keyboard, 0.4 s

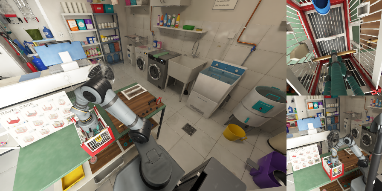R -348 695 344, -1 100 0, 31 1 95, 19. Base. Camera 798, 0 66 75, 100 0 0

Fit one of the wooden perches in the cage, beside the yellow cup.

> z11
